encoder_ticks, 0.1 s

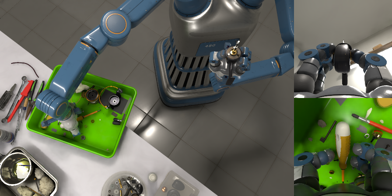R joints -122 -71 -120 23 109 -83 -51, 454 -660 16, 2 0 -100, -97 -23 -2, 30, tips 0 -27 107, 15 26 109, -15 26 109. L joints 19 104 64 96 71 84 -156, 414 -126 324, 5 -16 99, -33 -93 -14, 23, tips 0 23 115, 15 -22 117, -15 -22 117. Torso joints 85. Camera 687 -402 901, -31 4 -95, 14 99 0
656,1235,685,2308,3290,1103,1465,30,0,-27,107,15,26,109,-15,26,109,2267,3235,2774,3144,2860,3001,276,23,0,23,115,15,-22,117,-15,-22,117,85

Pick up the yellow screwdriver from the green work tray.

653,1231,683,2300,3289,1102,1461,31,0,-28,108,15,26,109,-15,25,109,2267,3235,2775,3144,2860,3000,276,7,0,7,106,5,-8,109,-6,-10,111,85
